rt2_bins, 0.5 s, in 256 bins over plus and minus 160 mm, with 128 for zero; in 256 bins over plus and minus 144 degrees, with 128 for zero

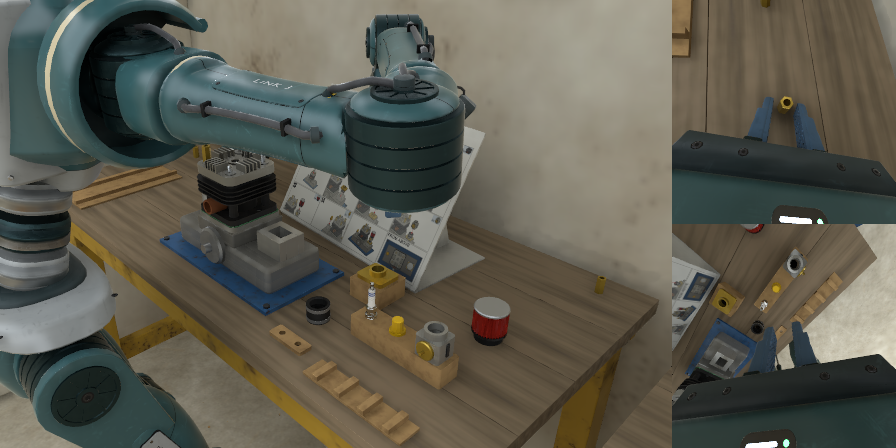R 322 -331 263, 1 0 -100, -60 -80 0, 22. L 574 401 21, 19 67 -71, 97 -26 1, 28. Base. Camera -237 -821 619, 61 65 -46, 73 -69 0

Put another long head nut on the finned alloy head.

0 128 128 128 128 128 128 204 123 112 145 128 128 128 190 128 128 128
